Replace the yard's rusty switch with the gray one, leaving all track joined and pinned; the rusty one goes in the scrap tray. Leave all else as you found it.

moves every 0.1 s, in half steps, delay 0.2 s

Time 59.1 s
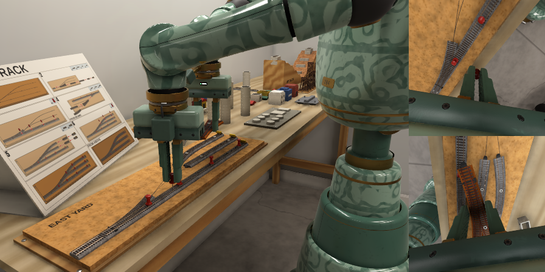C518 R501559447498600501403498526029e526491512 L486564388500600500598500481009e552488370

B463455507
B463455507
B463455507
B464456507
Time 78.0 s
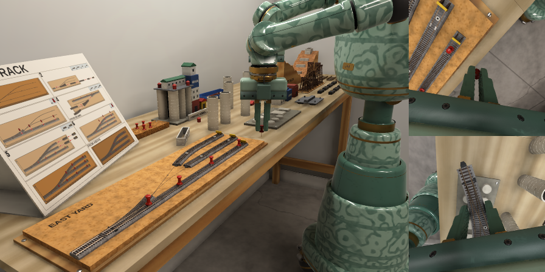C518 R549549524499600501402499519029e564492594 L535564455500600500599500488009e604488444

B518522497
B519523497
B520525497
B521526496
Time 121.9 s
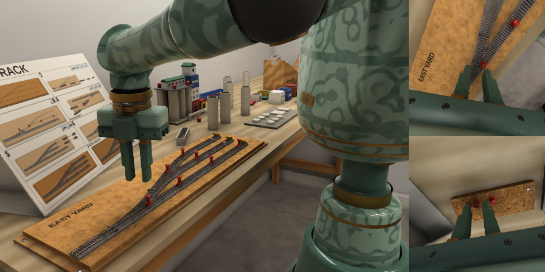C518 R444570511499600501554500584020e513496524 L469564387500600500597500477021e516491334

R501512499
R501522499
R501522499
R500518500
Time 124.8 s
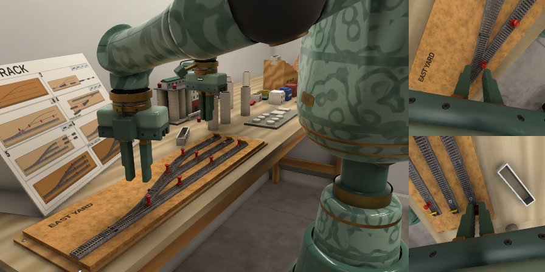C518 R501563478499600500419499558009e528490543 L469564387500600500597500477021e516491334

hold
hold
hold
hold
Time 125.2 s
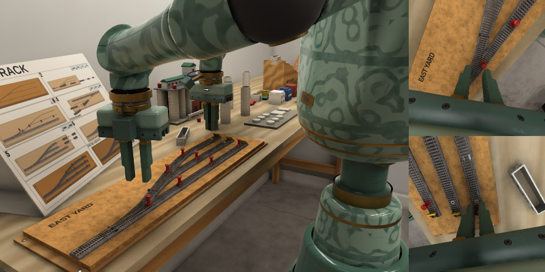C518 R503569476499600500416499554009e528493542 L469564387500600500597500477021e516491334

hold
R497498500
hold
R500498500
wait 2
R503506500
R504510499
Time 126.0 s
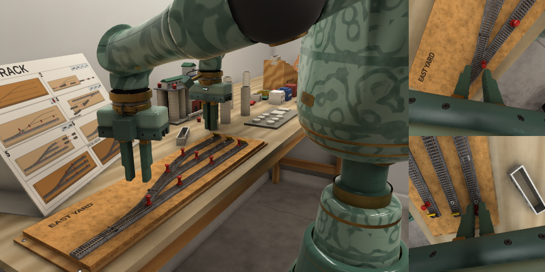C518 R503569477499600500416499554009e527492542 L469564387500600500597500477021e516491334

R503510497
R501508499
R501506501
R501506501
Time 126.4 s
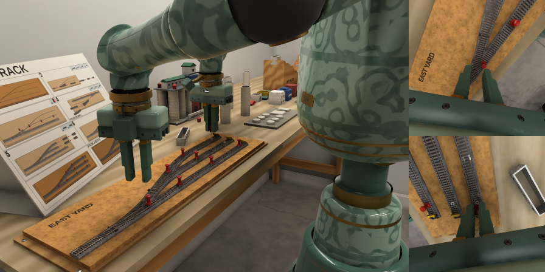C518 R503570476499600500416499554009e527493541 L469564387500600500597500477021e516491334

R501506501
R500506500
hold
hold
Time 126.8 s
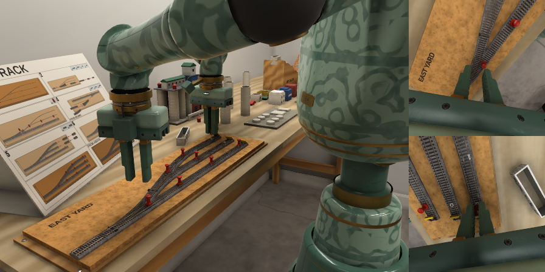C518 R503572476499600500416499554009e528494541 L469564387500600500597500477021e516491334

R500504500
R500510500
R500514500
R500516500
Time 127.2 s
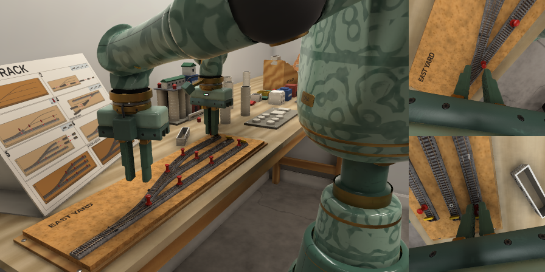C518 R503573476499600500416499554009e528494541 L469564387500600500597500477021e516491334

R500514500
R500518500
R501522501
R501526501
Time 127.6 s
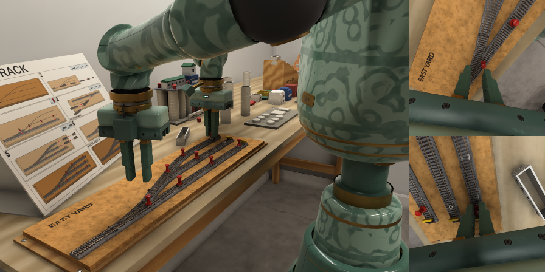C518 R503574476498600500416499554009e528495541 L470564387500600500597500477021e516491334

hold
hold
R501508501
R503500500500500497511
R501498499
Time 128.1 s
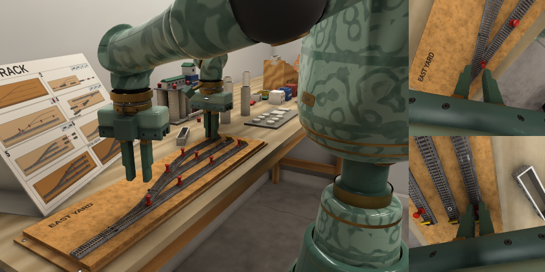C518 R503575476498600500416499554009e528496540 L470564387500600500597500477021e516491334

R501498499500500500500
hold
R500494500
R499474501
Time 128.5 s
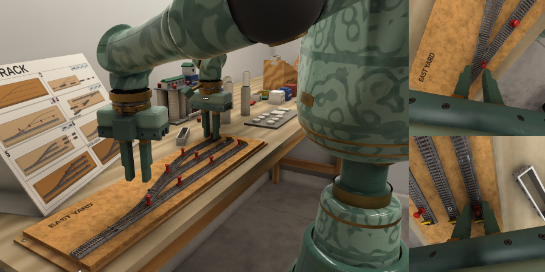C518 R503575476499600500416499554020e527496540 L469564387500600500597500477021e516491334

R494452505500506500500
R474446519500522500500
R452454536500540500500
R435468548500552500500
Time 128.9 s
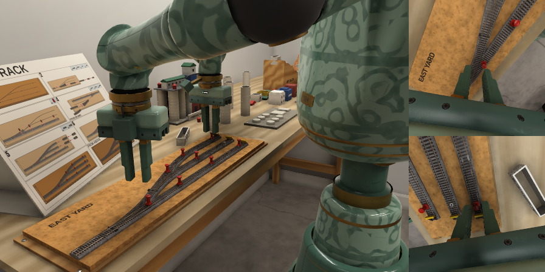C518 R502569477499600500417499555020e528493542 L469564387500600500597500477021e516491334

R427482553500560500500
R421492556501564501500
R421498556501564501500
R419500557501564501500
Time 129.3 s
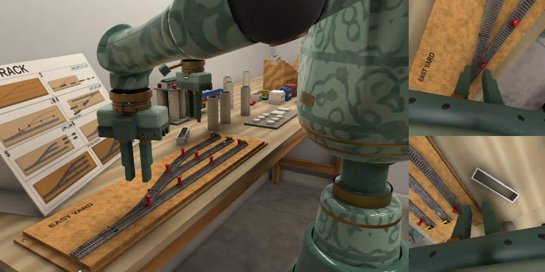C518 R489562487499600500443500582020e529489545 L469564387500600500597500477021e516491334

R418500558501566501500
R421500556501564501500
R422502554501562501500
R425506552501560501500
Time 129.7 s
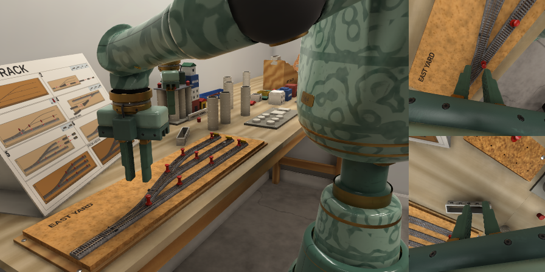C518 R471562500499600501490499600020e527489543 L469564387500600500597500477021e516491334

R431510549500556503500
R441518543501548501500
R453526535501538501500
R471534521501524501500
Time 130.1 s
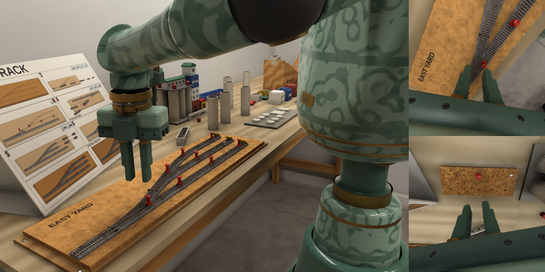C518 R455563512499600501536500593020e521491537 L469564387500600500597500477021e516491334

R487534509501512501500
R496520501
R500506500
hold
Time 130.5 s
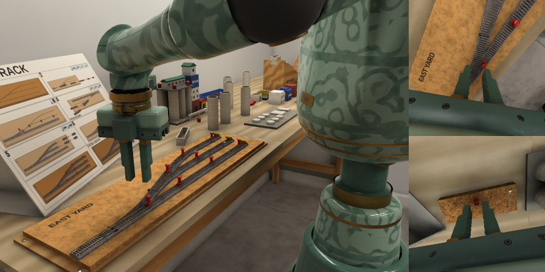C518 R448569517500600501554500584020e517495530 L469564387500600500597500477021e516491334

R500500500
hold
hold
R501512499
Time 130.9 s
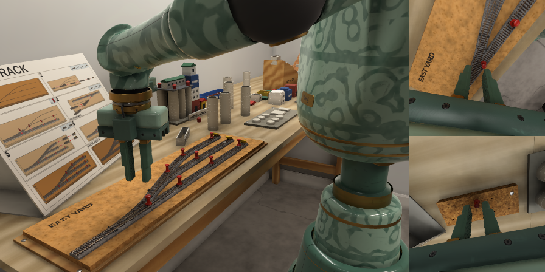C518 R448570517499600501554499584020e517495530 L469564387500600500597500477021e516491334

R501524499
R501524499
R501518501
R501508501
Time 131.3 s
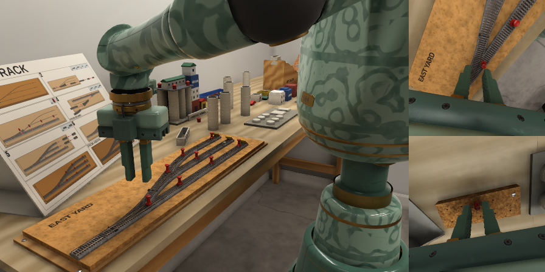C518 R448573517499600501554499584020e517497529 L469564387500600500597500477021e516491334

R500502500500500500480
hold
R501500499
hold
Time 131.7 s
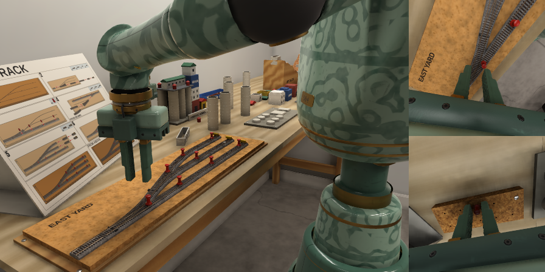C518 R448576517499600501554499584009e516498528 L469564387500600500597500477021e516491334

R501496499
R501482499
R503464497500498500500
R510444493500494500500
R520434487500488500500
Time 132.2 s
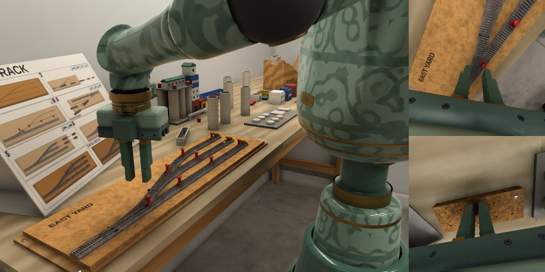C518 R448574517499600502554499584009e516497528 L469564387500600500597500477021e516491334

R538438473500474500500
R557452459499460499500
R572470448499452499500
R579484444500448497500
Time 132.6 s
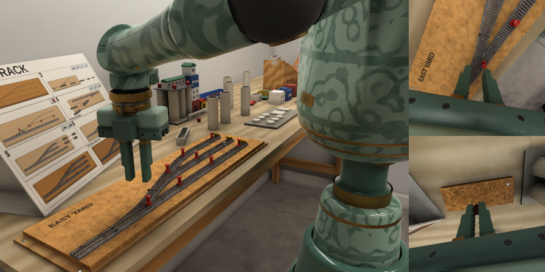C518 R452562513498600502544499590009e520491536 L469564387500600500597500477021e516491334

R581494443500444497500
R582498439499442499500
R583500440499442499500
R583500440499444499500
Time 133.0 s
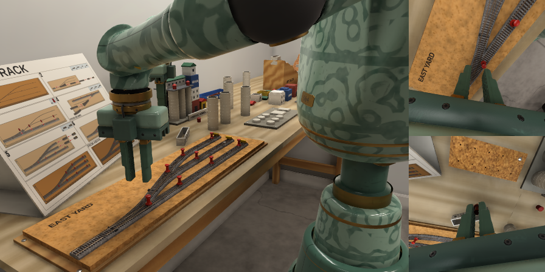C518 R468557501498600502507499600009e526488543 L469564387500600500597500477021e516491334

R583500440500444497500
R582500439500442497500
R579502439499444499500
R578504443499446499500
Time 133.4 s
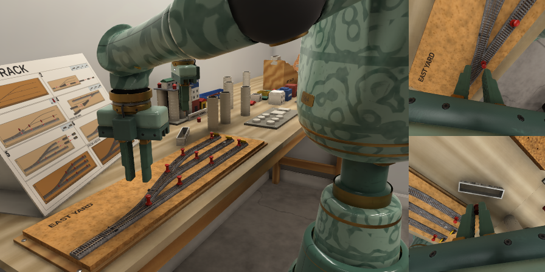C518 R486557488498600501464499593009e529487545 L469564387500600500597500477021e516491334

R572510448500450500500
R563518453500456500500
R553530463499464499500
R540538472499474499500
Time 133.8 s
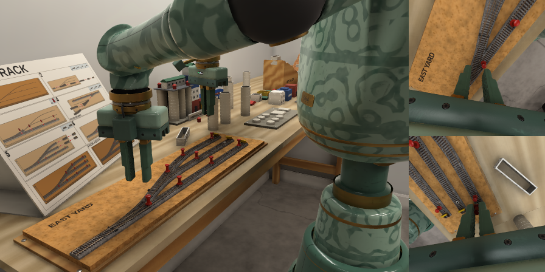C518 R503558475498600500429498571009e527490542 L469564387500600500597500477021e516491334

R525538483500486500500
R510534493500494500500
R503520497
hold
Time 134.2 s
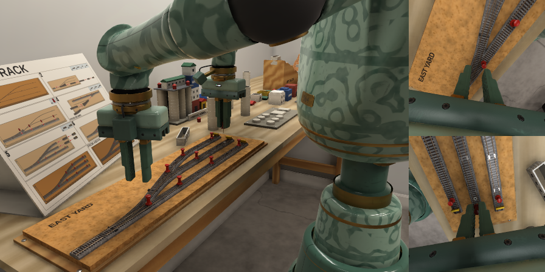C518 R512566468499600500416499555009e524495538 L469564387500600500597500477021e516491334

hold
hold
R501506501
R501510501
R503510500
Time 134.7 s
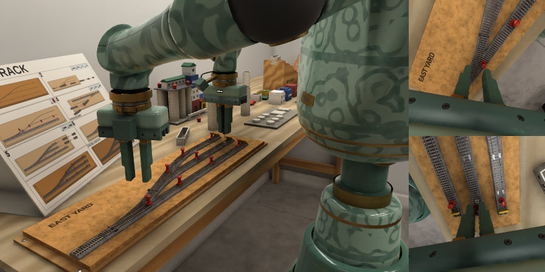C518 R512569468499600500416499554009e525496537 L469564387500600500597500477021e516491334

R500506500
R500506500
R500506500
R501506499
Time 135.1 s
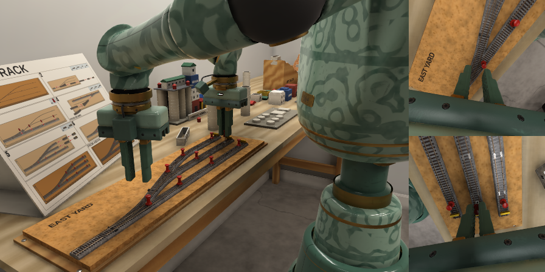C518 R512571468499600500416499554009e525497537 L469564387500600500597500477021e516491334

R501506499
hold
hold
R503506500
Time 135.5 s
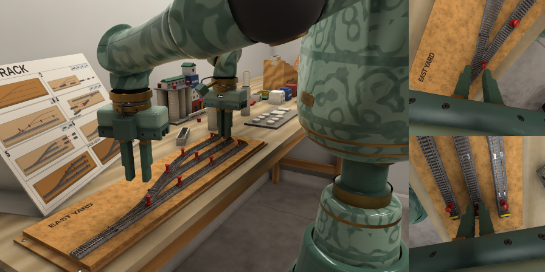C518 R512572468499600500416499554009e525498537 L469564387500600500597500477021e516491334

R503510500
R503514500
R503516500
R503516500
R503520500
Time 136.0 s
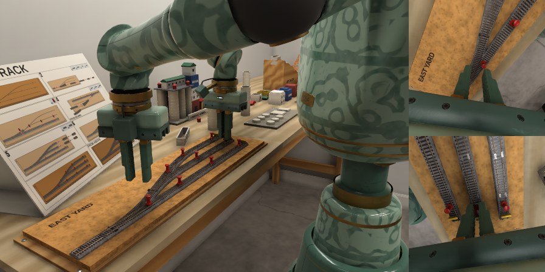C518 R512573468499600500416499554009e525499537 L469564387500600500597500477021e516491334

R501524501
R503524503
R503518503
hold
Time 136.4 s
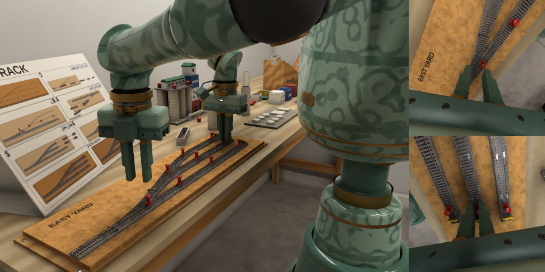C518 R512575468499600500416499554009e525499536 L469564387500600500597500477021e516491334

hold
R501508501 L499476501
R503500500501500499511 L499452501500500500540
R501498499 L500434500500500500540
R501494499 L501426499500500500535
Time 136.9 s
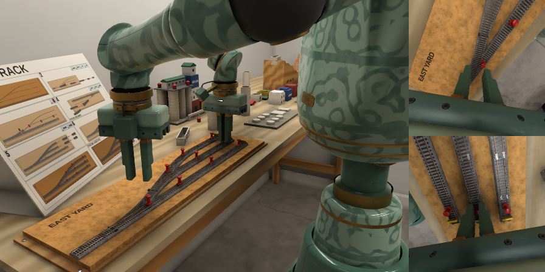C518 R512575468499600500416499554009e525499537 L469562387500600500597500477021e516490333

R501474501 L503438500
R501452501500500500540 L501458501
R500432500499500499540 L500478500
R500416500500500500521
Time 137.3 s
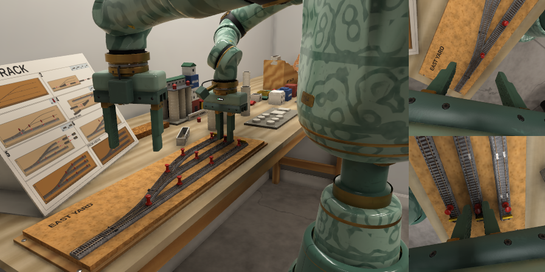C518 R512573468499600500416499554020e525498537 L469547387500600500597501477070e515482331

R501412501500500500500
R501418501
R501436501
R501456501
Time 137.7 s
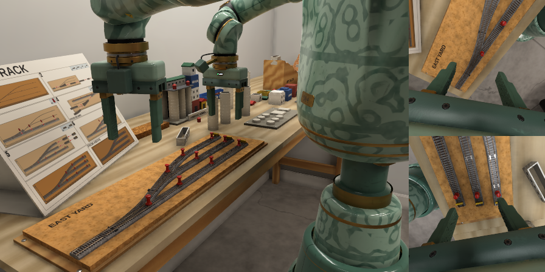C518 R512555468499600500416499554071e524491539 L469545387500600500597500477070e515480330

R501478501
hold
hold
R501500499
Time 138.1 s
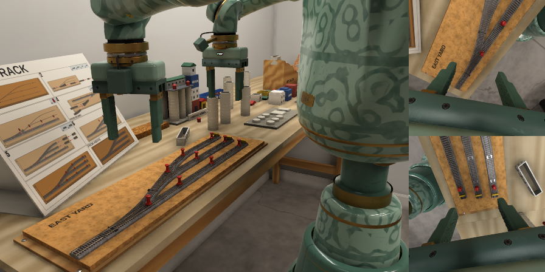C518 R512545468499600500416499554071e523486540 L469545387500600500597500477070e515480330

hold
hold
hold
hold
hold
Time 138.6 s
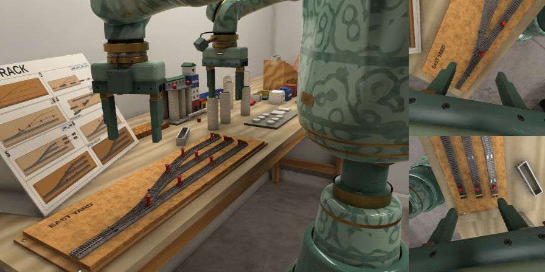C518 R512545468499600500416500554071e522486540 L469545387500600500597500477070e515480331

hold
hold
hold
hold
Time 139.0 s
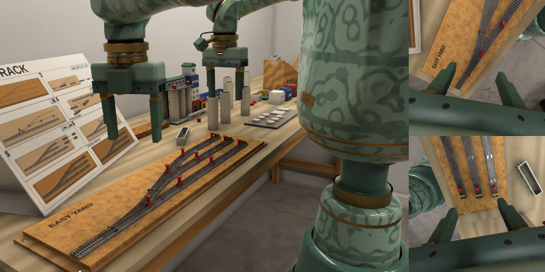C518 R512545468499600500416500554071e522486540 L469545387500600500597500477070e515480331

hold
hold
hold
hold
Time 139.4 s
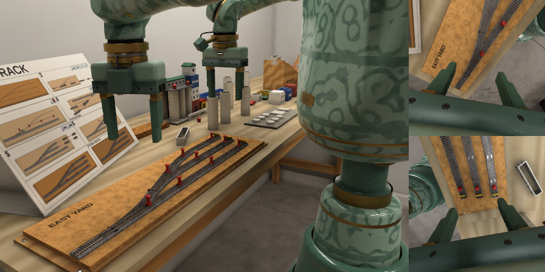C518 R512545468499600500416500554071e522486540 L469545387500600500597500477070e515480331

done
